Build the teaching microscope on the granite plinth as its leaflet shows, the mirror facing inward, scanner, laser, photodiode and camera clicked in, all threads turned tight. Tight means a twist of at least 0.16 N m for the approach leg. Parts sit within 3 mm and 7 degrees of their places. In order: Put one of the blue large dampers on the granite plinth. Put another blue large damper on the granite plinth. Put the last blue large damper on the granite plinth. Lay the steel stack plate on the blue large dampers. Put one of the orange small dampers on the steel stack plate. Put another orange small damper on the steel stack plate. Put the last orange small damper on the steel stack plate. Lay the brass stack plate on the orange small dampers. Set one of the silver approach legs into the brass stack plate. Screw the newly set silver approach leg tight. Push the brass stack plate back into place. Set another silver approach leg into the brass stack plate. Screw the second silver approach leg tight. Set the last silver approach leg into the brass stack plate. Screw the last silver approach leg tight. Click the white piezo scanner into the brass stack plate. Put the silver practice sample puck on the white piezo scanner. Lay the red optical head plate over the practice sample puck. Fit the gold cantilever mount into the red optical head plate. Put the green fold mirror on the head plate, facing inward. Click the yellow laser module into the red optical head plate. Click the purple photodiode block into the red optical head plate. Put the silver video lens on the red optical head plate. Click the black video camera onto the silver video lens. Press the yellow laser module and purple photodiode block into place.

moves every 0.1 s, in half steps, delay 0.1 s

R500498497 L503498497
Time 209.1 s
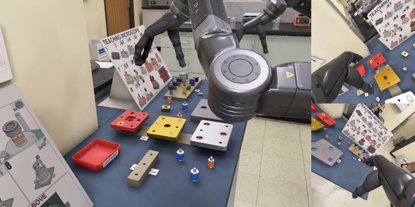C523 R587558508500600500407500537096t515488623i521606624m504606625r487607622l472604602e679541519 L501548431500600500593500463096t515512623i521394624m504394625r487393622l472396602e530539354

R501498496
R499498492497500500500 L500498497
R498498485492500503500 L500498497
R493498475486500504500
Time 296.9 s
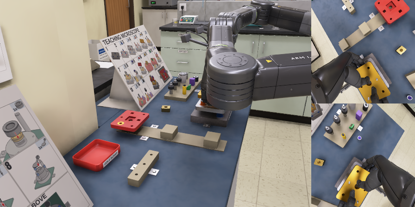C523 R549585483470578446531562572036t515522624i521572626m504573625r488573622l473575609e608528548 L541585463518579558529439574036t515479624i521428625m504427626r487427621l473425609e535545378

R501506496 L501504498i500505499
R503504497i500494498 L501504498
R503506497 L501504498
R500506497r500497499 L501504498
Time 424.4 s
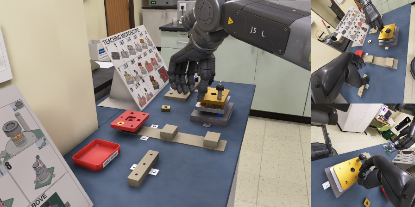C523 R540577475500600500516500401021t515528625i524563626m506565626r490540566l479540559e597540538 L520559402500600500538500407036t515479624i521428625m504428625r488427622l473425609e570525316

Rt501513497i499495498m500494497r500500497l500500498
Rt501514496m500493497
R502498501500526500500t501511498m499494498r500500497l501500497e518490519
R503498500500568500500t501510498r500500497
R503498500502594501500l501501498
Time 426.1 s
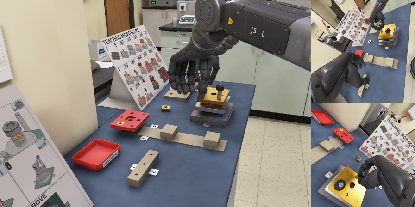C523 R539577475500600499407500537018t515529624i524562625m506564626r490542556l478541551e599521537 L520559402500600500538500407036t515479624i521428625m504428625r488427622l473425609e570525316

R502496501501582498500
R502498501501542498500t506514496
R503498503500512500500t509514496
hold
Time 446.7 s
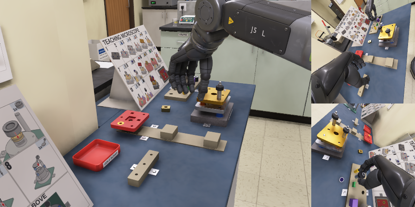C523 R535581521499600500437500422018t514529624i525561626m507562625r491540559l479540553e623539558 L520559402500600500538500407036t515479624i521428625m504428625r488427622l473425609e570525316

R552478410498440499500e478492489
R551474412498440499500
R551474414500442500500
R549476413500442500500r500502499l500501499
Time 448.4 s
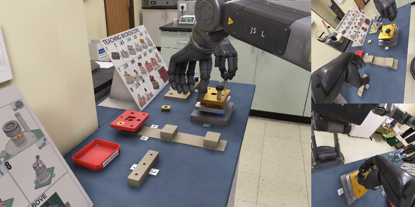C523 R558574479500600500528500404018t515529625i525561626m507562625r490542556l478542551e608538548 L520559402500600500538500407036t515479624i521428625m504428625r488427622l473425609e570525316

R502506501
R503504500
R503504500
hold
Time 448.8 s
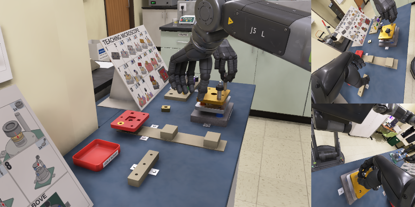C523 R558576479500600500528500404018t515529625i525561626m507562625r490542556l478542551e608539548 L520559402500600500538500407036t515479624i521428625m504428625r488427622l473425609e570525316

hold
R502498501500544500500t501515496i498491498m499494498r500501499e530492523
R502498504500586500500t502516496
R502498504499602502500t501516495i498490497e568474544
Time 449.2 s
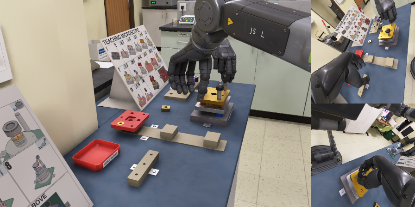C523 R558576479500600501506501400018t515529625i525561626m506562625r490543556l478542551e610538550 L520559402500600500538500407036t515479624i521428625m504428625r488427622l473425609e570525316

R502498504499600502500
R500498503499596502500
R500498503499588502500t503515496i497490497
R502498504500586500500
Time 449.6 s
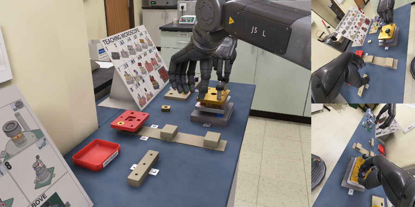C523 R558576479500600500440500420017t514529624i525561626m506562625r490543556l478542551e622532557 L520559402500600500538500407036t515479624i521428625m504428625r488427622l473425609e570525316

R502498504500586500500
R502498504500586500500
R503498503500592500500
R503498503500600500500
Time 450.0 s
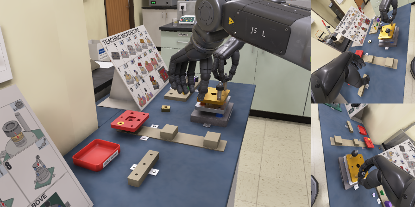C523 R558576479500600500404500471018t515530624i524562626m506562625r490543556l478542550e622526557 L520559402500600500538500407036t515479624i521428625m504428625r488427622l473425609e570525316

R502498501500602500500
R502498504500606500500
R503498503500606500500e420474422
R504498501501608498500e430444410
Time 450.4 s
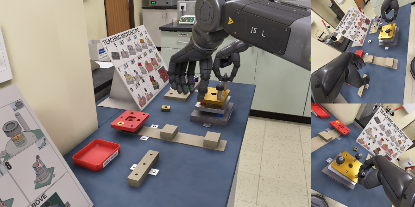C523 R558576480500600499411500545018t515529625i524562626m506562625r490543556l478542550e608522546 L520559402500600500538500407036t515479624i521428625m504428625r488427622l473425609e570525316

R504498501501606498500e449412400
R504498501503606500500e462416401
R504498501501608498500e471436408
R504498501500606500500e480448416
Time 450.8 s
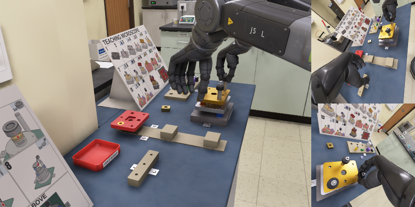C523 R558576479500600500468500595018t515529625i524562626m506562625r490543556l478542550e597507527 L520559402500600500538500407036t515479624i521428625m504428625r488427622l473425609e570525316

R504498501500606500500e488454423
R504498501500602500500e491462428
R503498500500570500500e497474452
R503498500500530500500t501516496
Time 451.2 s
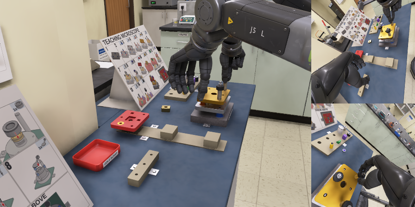C523 R558576479500600501542499591018t515529625i524561626m506562625r490543556l478542550e594497510 L520559402500600500538500407036t515479624i521428625m504428625r488427622l473425609e570524316

hold
hold
R504498501498496499500t502514496i498491497m500495498
Rt501506499i499496499m500498499
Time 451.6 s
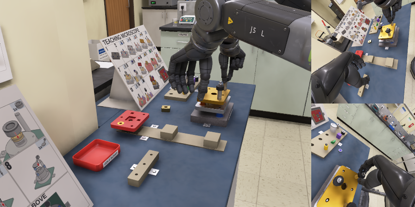C523 R558576479500600501547499588018t514529625i524561626m506562625r490543556l478542550e594496508 L520559402500600500538500407036t515479624i521428625m504428625r488427622l473425609e570525316

R504498501500496500500t500499500i500501500m500501500
R503498500499490502500i500501500
R502498501499456502500t500498500i500502500m500502500
R502498501500418500500t500498500i500502500m500502500
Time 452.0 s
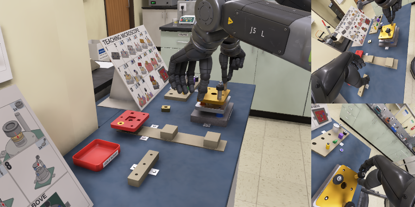C523 R558576479500600500540500592021t515527625i524563627m506563625r490543556l478542550e594496508 L520559402500600500538500407036t515479624i521428625m504428625r488427622l473425609e570525316

R502498501500400500500t500496500i500505500m500505500r500500501e527476524
R500498500500394500500t500495499i499507499m500506500r500499502l500499501
R500498500499396502500t500498499i499505499m500504500r500498506l500498505
R503498500499394502500r500499504l500498504e544494565
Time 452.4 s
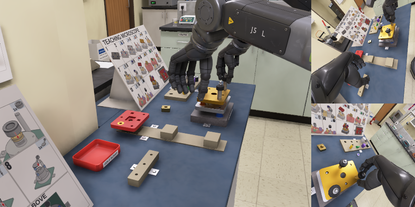C523 R558576479501600500468500595031t515523625i524569626m506569625r490542557l478541551e599492514 L520559402500600500538500407036t515479624i521428625m504428625r488427622l473425609e570525316

R503498500500396500500t500501500m501500500r500499506l501499506
R503498500500396500500t500501500i500499500r500499505e554512581
R503498500499396502500r500499505l501500504
R502498501499396502500r500500502l500500502e565532586
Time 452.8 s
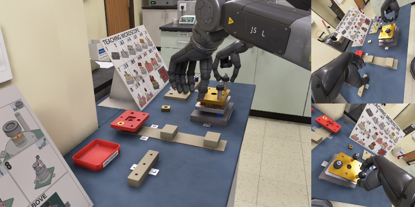C523 R558576479501600500411500545031t515524624i523570626m506569625r490540564l479539558e609493530 L520559402500600500538500407036t515479624i521428625m504428625r488427622l473425609e570525316

R503500503500400500500r500500501
R503498503500404500500l500500501e558526558
R502498501497414500500e545514537
R500498500497428500500
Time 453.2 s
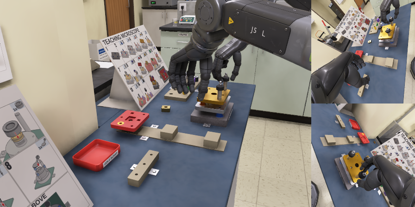C523 R559576479500600501404501474031t515524624i523569626m507569625r490540566l479539559e622499546 L520559402500600500538500407036t515479624i521428625m504428625r488427622l473425609e570525316

R499498502497436500500
R500498503497436500500e504568538
R502498504499432502500e494600543
R503500505500430500500e484610534
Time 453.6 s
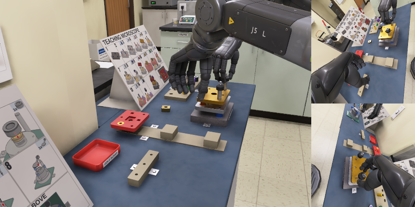C523 R558576478500600500427500431031t515524624i523569626m507569625r490540566l479539560e626506552 L520559402500600500538500407036t515479624i521428625m504428625r488427622l473425609e570525316

R502500504500422500500e468610515
R503500503500408500500
R503500503500398500500
R502498501500394500500
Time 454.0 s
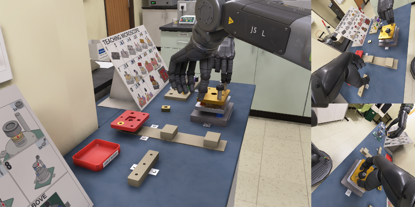C523 R559576479500600500480500402030t515524624i523569626m507569625r490540566l479539560e620528555 L520559402500600500538500407036t515479624i521428625m504428625r488427622l473425609e570525316

R501498498500416500500
R501498498500458500500
R503498503502488501500
hold
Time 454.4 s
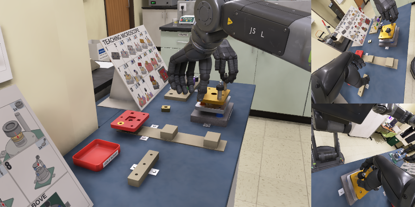C523 R559576479500600499528499404030t515524624i523569626m507569625r490540566l479539560e609534549 L520559402500600500538500407036t515479624i521428625m504428625r488427622l473425609e570525316

hold
R502500501500502500500t500504500i500495500m500495500
R503500503500504500500
R505500504500504500500t500504500i500494500m500495500
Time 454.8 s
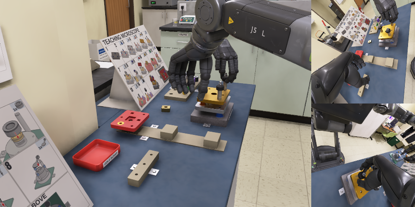C523 R559576479500600500527500404027t515526624i524567626m507567625r490540566l479539560e609533549 L520559402500600500538500407036t515479624i521428625m504428625r488427622l473425609e570525316

Rt500504500i500494500m500494500
Rt500504500i500494500m500499500
Rt500499500i500498499m500498499
Rt501505499i500498499m499496498l500500499
R502498501500508500500t501510497i499496498m499494497r500500497l500500497
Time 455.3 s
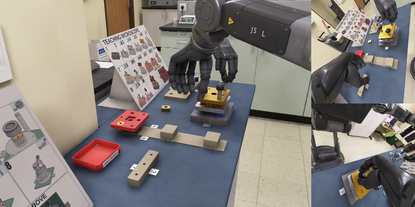C523 R559576480500600500526500403020t515528625i524562626m507565626r490540566l479539560e610534549 L520559402500600500538500407036t515479624i521428625m504428625r488427622l473425609e570525316

R502498501500544500500l501500497
R502498501500582500500t501510498i499495499m500493498e556476536
R502498501502600501500t501510498r500500497l501501498
R500498500500600503500t501512497i499493498m500492497l500500498e556450525
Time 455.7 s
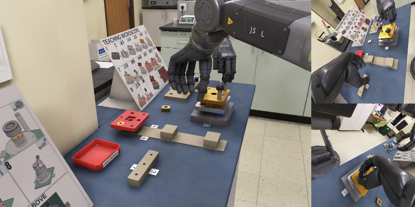C523 R559577480501600500495500400019t515529624i524562625m506564625r490540563l479539557e616531553 L520559402500600500538500407036t515479624i521428625m504428625r488427622l473425609e570525316

R500498500499592502500t501513496m500491496r500500497l500500498e545440513 Le500502500
R500498500499582502500m500491497r500500497l500500498
R500498500499578502500l500501498
R502498501499574502500r500501497l500501498e503452487
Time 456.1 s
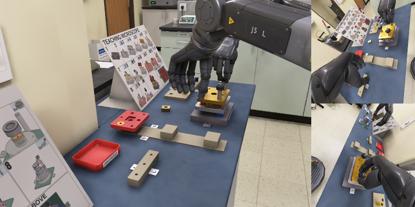C523 R559577479500600501434501425018t515530624i524561625m507564625r491540560l479540554e625520556 L520559402500600500538500407036t515479624i521428625m504428625r488427622l473425609e570525316

R502498501500574500500
R500498500500580500500t500509498i499496499m499493498l500501498e473460471
R500498503500588500500t500510497i499495498m499493497r499501499
R500498503500596500500t501512497i499494498m499492497e443462447
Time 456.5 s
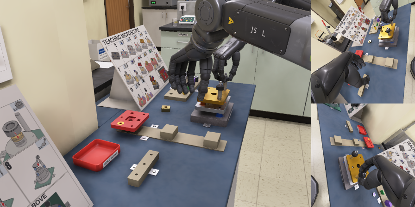C523 R558577479500600500404500471018t515530624i524561625m507564626r491541557l479541552e623511553 L520559402500600500538500407036t515479624i521428625m504428625r488427622l473425609e570524316

R500498503500602500500t501513496r499501499
R500498503500604500500r500501499e427466420
R500498503500606500500i498494498r500502499
R503498503500606500500t500512497e436480415
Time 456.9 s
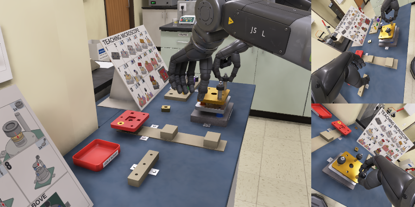C523 R558577479500600500409500542018t515530624i524561625m506564626r490542556l478542551e609504539 L520559402500600500538500407036t515479624i521428625m504428625r488427622l473425609e570524316

R503498503500606500500t501514496m500492497
R503498503501606498500
R504498501501604498500t500512496e459500432
R504498501501604498500t500513496e474478429
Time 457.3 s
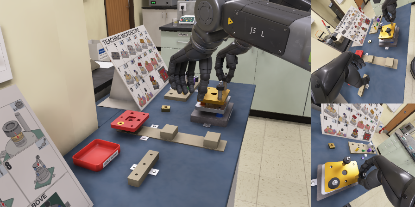C523 R558577480500600500465500594018t515529624i524561625m506564626r490543556l478542551e597503523 L520559402500600500538500407036t515479624i521428625m504428625r488427622l473425609e570525316

R504498501500604500500e486470434
R506496500500594500500e493472444
R506496500500556500500
R503496500500520500500e501492487
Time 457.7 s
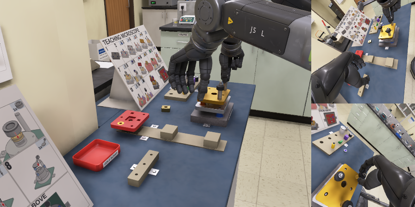C523 R558577480500600500539499592018t515529624i524561625m506564626r490543556l478542551e594498510 L520559402500600500538500407036t515479624i521428625m504428625r488427622l473425609e570524316

Rt500511497i499495498m500493497
Rt500509498i499496499m500494498
Rt500506498i500497499m500496498
R503498500499496502500t500502500i500499500m500499500
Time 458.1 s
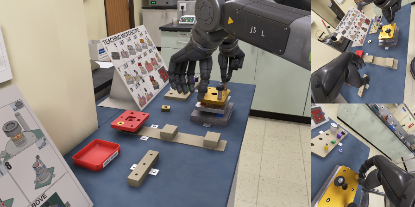C523 R558577480501600500547499588018t515529624i524561625m507564626r490543556l478542551e594497508 L520559402500600500538500407036t515479624i521428625m504428625r488427622l473425609e570524316

Rt500500499i500501500m500501500
R503498503500496500500t500499500m500501500
R502498501500488500500t500498500i500502500m500502500
R503498500500452500500t500498500i500502500m500502500
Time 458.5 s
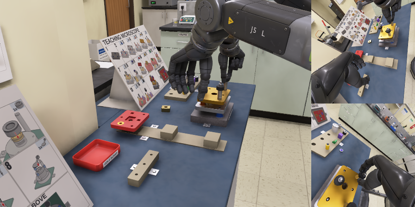C523 R558577480500600500544500590022t515527624i524562625m507565626r490543556l478542551e594497508 L520559402500600500538500407036t515479624i521428625m504428625r488427622l473425609e570524316

R503498500500416500500t500496500i500504500m500504500
R504498501500398500500t500498500i500505500r500499501l500499501e530474529
R504498501499396502500r500499502l501498503
R503496500499396502500i500503500r500498506l500498506
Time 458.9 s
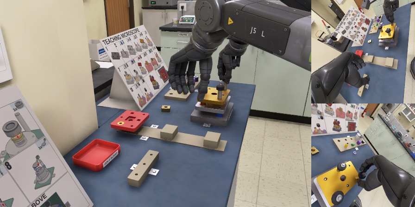C523 R558577480500600500485500599029t515524624i524567625m507569626r490543556l478541551e597494512 L520559402500600500538500407036t515479624i521428625m504428625r488427622l473425609e570524316

R503498500500394500500r500499504l500500504
R504498501500394500500r500499507l500500502e552502574
R504498501500396500500r500499505l500500502
R503498503499396502500r500498503e564522585
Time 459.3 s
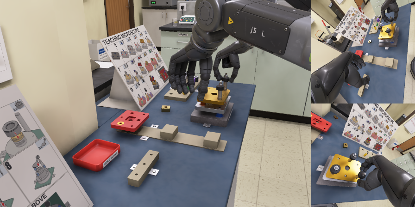C523 R558576479501600500420500560030t515525624i524569625m507570626r490541563l478540556e607492526 L520559402500600500538500407036t515479624i521428625m504428625r488427622l473425609e570525316

R503500503499396502500r500500502
R503498503499398502500r500500501l501500502
R503500503498404499500e556526554
R500498503498416499500e542510531
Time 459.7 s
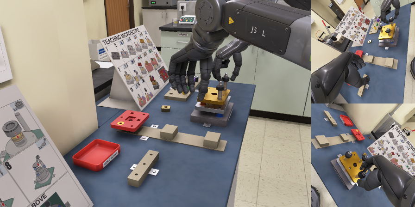C523 R559576479500600501401500488030t515525624i524569625m507570626r490540566l478539558e620499544 L520559402500600500538500407036t515479624i521428625m504428625r488427622l473425609e570525316

R499498502499428502500
R500498503497436500500e512546532
R500498503497434500500e501582541
R502498504499432502500e490602536
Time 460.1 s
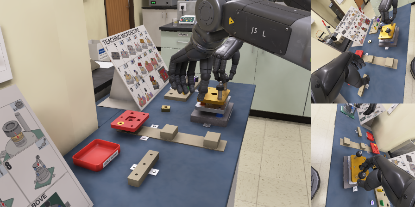C523 R559576479500600500421500439030t515525624i524569625m507570626r490540566l479539559e626504551 L520559402500600500538500407036t515479624i521428625m504428625r488427622l473425609e570525316

R502500504500430500500e481606528
R502500504500420500500e467596508
R502500504500408500500
R502500501500398500500
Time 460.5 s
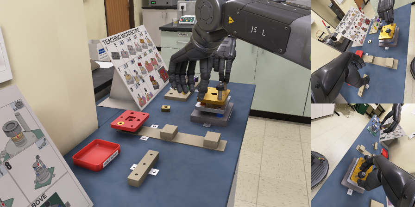C523 R559576480500600500465500406030t515525624i524569625m507570626r490540566l479539559e622525556 L520559402500600500538500407036t515479624i521428625m504428625r488427622l473425609e570524316

R501498498500396500500
R503498500500420500500
R502498501500462500500
hold
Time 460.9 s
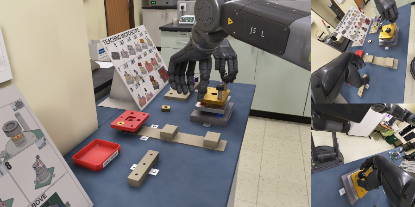C523 R559576480500600499527499404030t515525624i524569625m507570626r490540566l479539559e610534550 L520559402500600500538500407036t515479624i521428625m504428625r488427622l473425609e570525316

hold
Rt500499500m500498499
R503500500502502501500t500504500i500495500m500494499
R504500498500504500500
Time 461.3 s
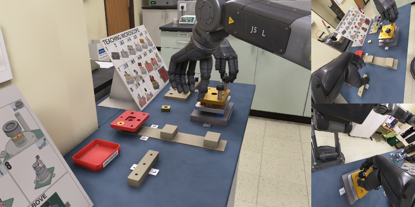C523 R559576480500600500528500404029t515524624i524569625m507569625r490540566l479539559e609534549 L520559402500600500538500407036t515479624i521428625m504428625r488427622l473425609e570524316

R506498500500504500500i500495500m500495500
R504498501t500503500i500495500m500495500
Rt500499500i500495500m500501500
Ri500495500
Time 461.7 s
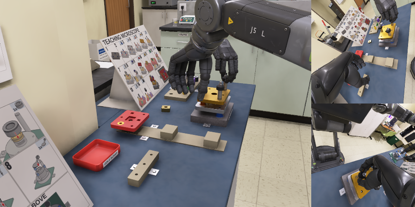C523 R559577479500600500526500403021t515527624i524562626m507564626r490540566l479539559e609534549 L520559402500600500538500407036t515479624i521428625m504428625r488427622l473425609e570524316

Rt500501500i500499500m500498500
R503498503500508500500t501507499i499497499m499495499r500500499
R502500501500544500500t501510498i499497498m499494498r500500497l500500497e530486521
R502500501502582501500t501510498i499495498m499494498
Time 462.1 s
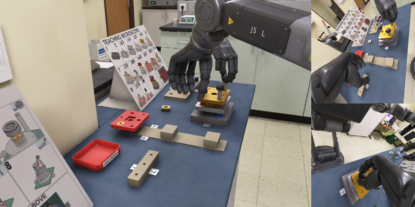C523 R559577479501600500520500402020t515527624i524561626m506564626r490540566l479539559e610534550 L520559402500600500538500407036t515479624i521428625m504428625r488427622l473425609e570524316

R502498501500600503500t501511497r500500497e565462535
R500498500499600502500t501512497i499494498m500493497r500500497l501501498e558446524
R500498500499590502500t502513497i499493498m500492497r500500497l501501498
R500498500499582502500m500491497r500500497l501501498e527444500
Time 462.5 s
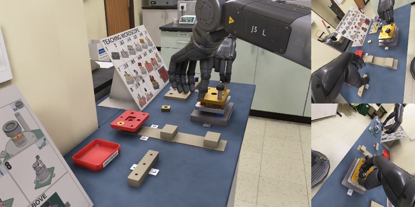C523 R559577479500600501452501412018t515529624i524561625m506564626r490540562l479540556e622526556 L520559402500600500538500407036t515479624i521428625m504428625r488427622l473425609e570524316

R500498500499578502500r500500497l500500498
R499498502500576500500t501513496i498494498m500492497l500500498e502444483
R499498502500576500500r500501497l500500498
R500498503500580500500t501511497i498495498m500493497l500501498
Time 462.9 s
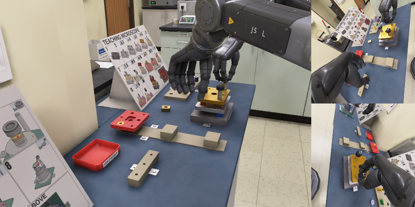C523 R559577479500600500413500451018t515529624i524560625m506563626r490540559l479541553e625514555 L520559402500600500538500407036t515479624i521428625m504428625r488427622l473425609e570525316

R500498503500588500500t501509498i499496499e459464462
R499498502500594500500t501511497i499495498r499501499
R499498502500600500500t501512497i499494498m499492497
R500498503499606502500t501513496r499501499e428466418
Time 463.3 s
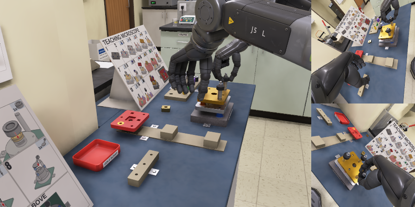C523 R558577479501600500401501514018t515529624i524560625m507563625r490541557l478542551e617506547 L520559402500600500538500407036t515479624i521428625m504428625r488427622l473425609e570525316

R500498503500608500500r500502499
R500498503500606500500
R503498503500606500500t501512497e442494420
R503498503501606498500t501513497
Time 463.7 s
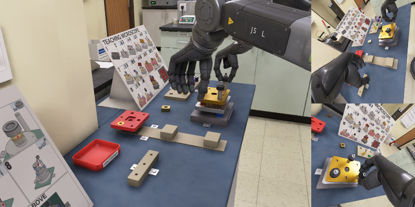C523 R558577479500600499439500580018t514529624i524560625m506563625r490543556l478542551e603502530 L520559402500600500538500407036t515479624i521428625m504428625r488427622l473425609e570525316

R503498503501606498500e457504433
R504498501501604498500e473488437
R504498501500604500500e484474433
R503496500500594500500e490474441
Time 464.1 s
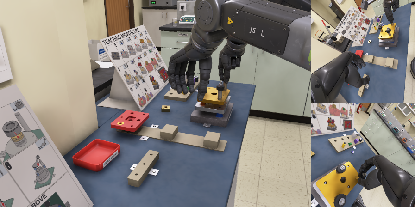C523 R558577480501600500513500599018t514529624i524560625m506563626r490543556l478542551e594501516 L520559402500600500538500407036t515479624i521428625m504428625r488427622l473425609e570524316

R503496500500558500500
Re498494485
Rt502511497i499495499
Rt501508498i499497499m500493497
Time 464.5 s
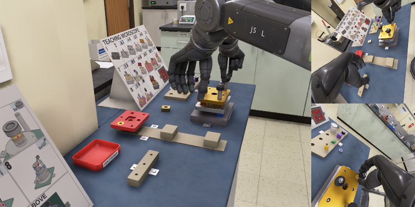C523 R558577480500600500547500588018t514529624i524560625m506564626r490543556l478542551e593497508 L520559402500600500538500407036t515479624i521428625m504428625r488427622l473425609e570524316

Rt501506498i500498499m500495498
R503498500500498500500t500502500i500499500m500499500
R503498500500496500500t500499500i500501500m500501500
Rt500499500m500501500
R503498500499488502500t500498500i500502500m500502500
